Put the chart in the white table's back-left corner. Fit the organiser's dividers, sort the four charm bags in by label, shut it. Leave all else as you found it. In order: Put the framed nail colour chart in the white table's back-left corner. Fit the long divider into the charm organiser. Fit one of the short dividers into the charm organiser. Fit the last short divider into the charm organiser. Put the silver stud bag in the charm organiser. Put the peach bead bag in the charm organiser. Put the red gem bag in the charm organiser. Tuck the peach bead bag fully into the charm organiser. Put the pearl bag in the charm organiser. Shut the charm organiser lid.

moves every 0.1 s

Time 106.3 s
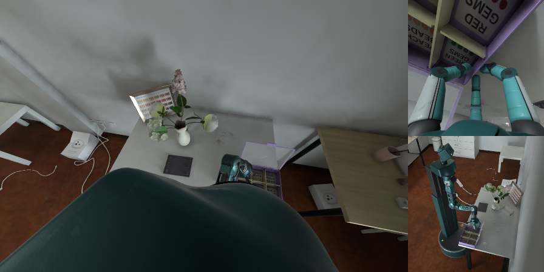C558 R549694313503598521401500515020t500480652i516509652m485508652e508648242 E538558

hold
hold
hold
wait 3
R500501500
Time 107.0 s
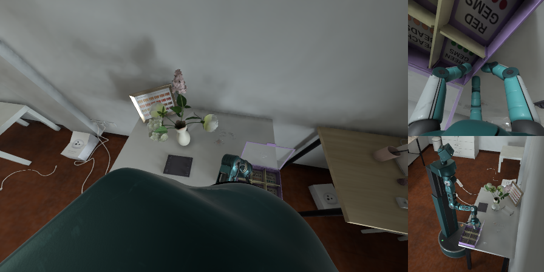C558 R549694313503598521401500515022t500481653i517510652m484510652e508648242 E538558

hold
R500501500
hold
hold
R500487500t500497500i502501500m497501500
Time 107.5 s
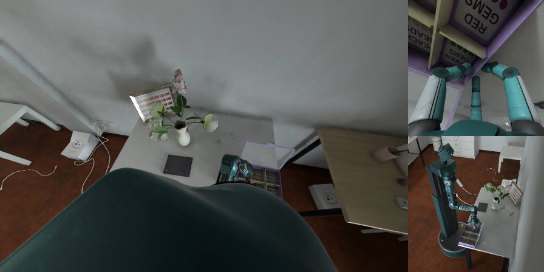C558 R549694313503598520401500515022t500481653i517510652m483510652e508647242 E538558

R498474501500498500500t500496500i503502500m496502500
R490461507498491498500t500496500
R480455514496483496500
R473452521496477494500
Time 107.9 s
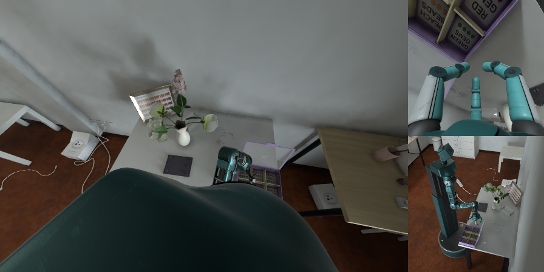C558 R543677317504598518400505499030t500477653i520512652m480512652e509647246 E538558

R470454526495473493500
R473461535494469493500
R482470544493468493500
R501487551493472496500
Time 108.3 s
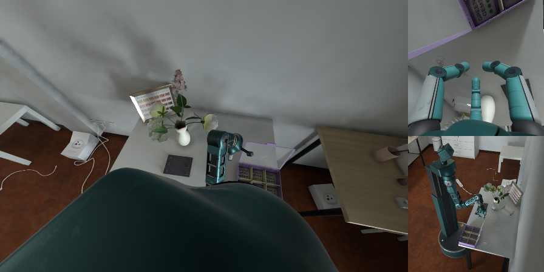C558 R534662332508599512411513456030t500477653i520512652m480512652e510646261 E538558

R518503554494478499500
R527516553495483502500
R527522552496485503500
R522527551496484503500
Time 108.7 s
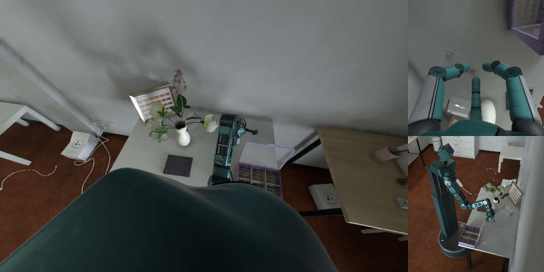C558 R543669354504600505425506434030t500477653i520512652m480512652e515640279 E538558

R517531550496482502500
R514534548497480502500
R511534545498480502500
R509527535500484502500
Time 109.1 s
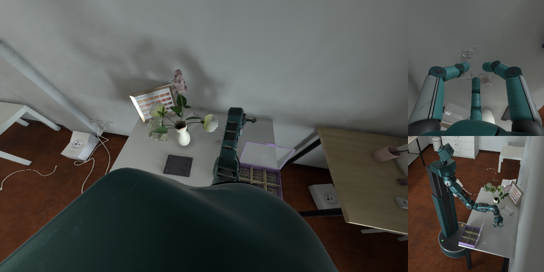C558 R548682374501600499447499415030t500477653i520512652m480512652e521630294 E538558

R506520524501488501500
R503511511
R501505503501498500500
hold
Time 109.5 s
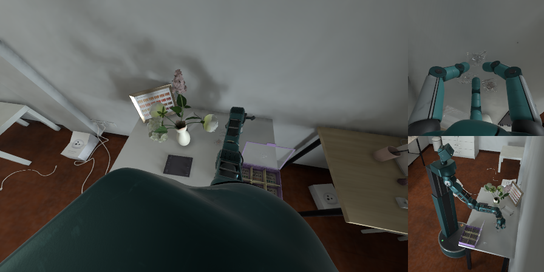C558 R549686379500600499454499411030t500477653i520512652m480512652e524625300 E538558

R501501499501500500500
hold
hold
R500510499
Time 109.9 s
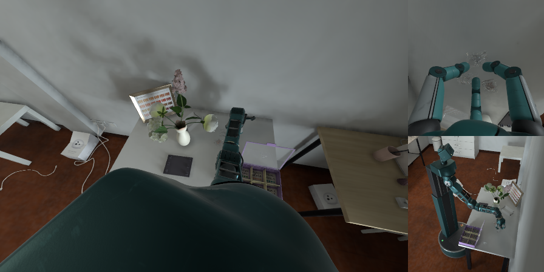C558 R549686378500600500454500411030t500477653i520512652m480512652e524626299 E538558

R501521499
R501525498
R501522499
R501518500
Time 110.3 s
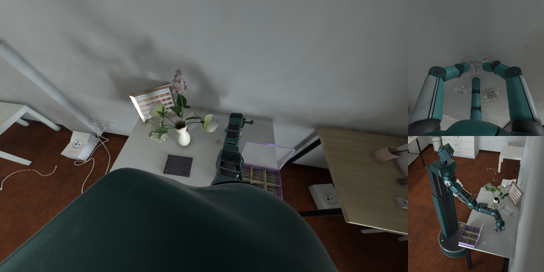C558 R549696378500600500454500411030t500477653i520512652m480512652e524625300 E538558

R500513500
R500507500
hold
hold
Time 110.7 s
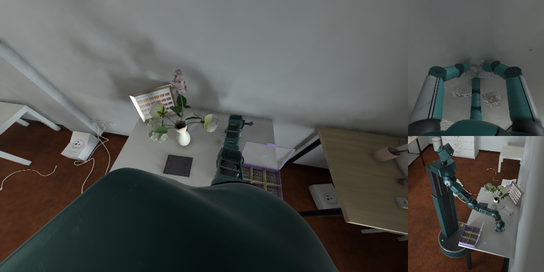C558 R549698378500600500454500411030t500477653i520512652m480512652e524624301 E538558

hold
Rt500502500i499500501m501499500
Rt500508500i495497500m506497500
Rt500512500i490494500m510494500
Rt500502499i498499499m502499499
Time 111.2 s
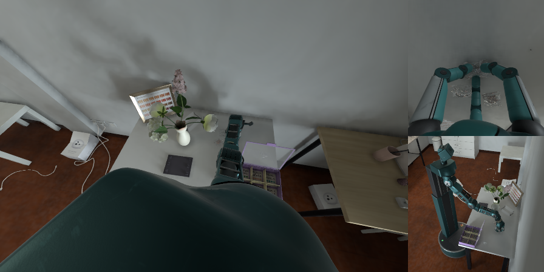C558 R549698378500600500454500411017t500485653i515509653m484509653e524624301 E538558

Rt500505497i493496497m507496497
Rt500505498i493496497m507496497
hold
hold
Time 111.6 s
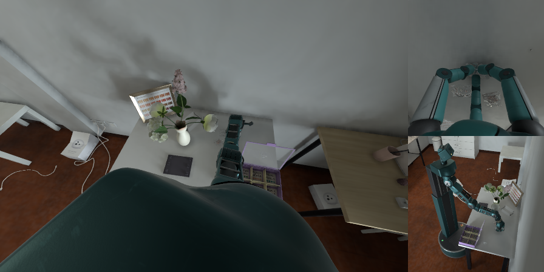C558 R549698378500600500454500411009t500488652i510506651m488507651e524624301 E538558

R500500500t500503499
hold
hold
R500500500m504498498
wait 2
R500500500
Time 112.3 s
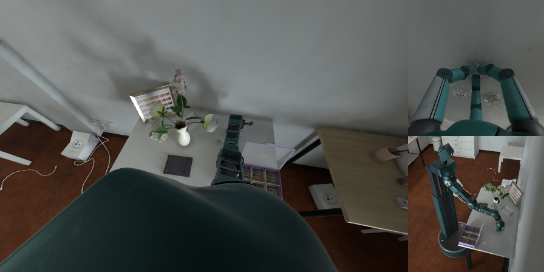C558 R549698378500600500454500411007t500488652i510506650m489506651e524624300 E538558

hold
hold
hold
R500499500
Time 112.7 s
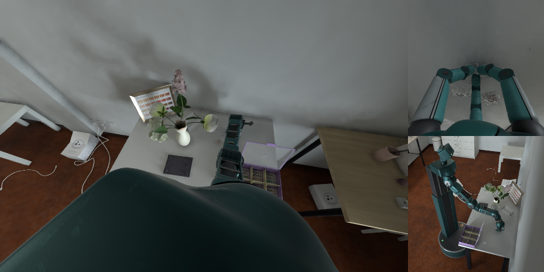C558 R549698378500600500454500411007t500488652i510506651m490506651e524624300 E538558

R500495500
R500489500
R500480500t500502499
R500475500
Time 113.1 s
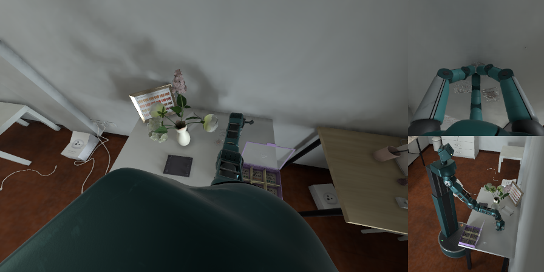C558 R549693378500600500454500411004t500490651i509505650m491505650e524626299 E538558

R500476500
R500481500
R501489500
hold
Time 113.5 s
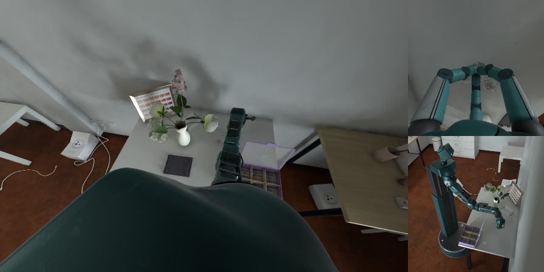C558 R549685378500600500454501411003t500490651i509505650m491505650e524626298 E538558

hold
hold
hold
hold
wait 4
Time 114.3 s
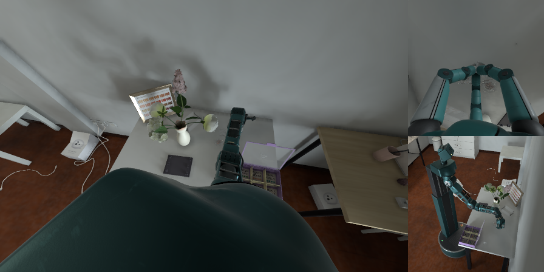C558 R549685378500600500454500411003t500490650i509505650m491505650e524626298 E538558

hold
hold
hold
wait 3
R505491496499503500500
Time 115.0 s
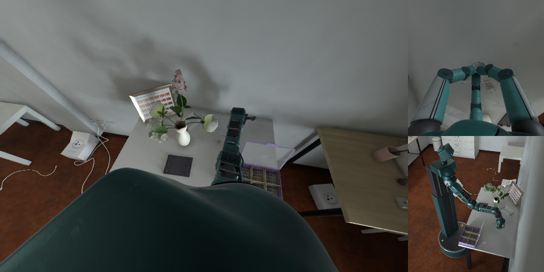C558 R549685378500600500454500411003t500490650i509505650m491505650e524626298 E538558

R512481491499506500500
R519469486499510500500
R523463481498512500500
R525458478498514500500
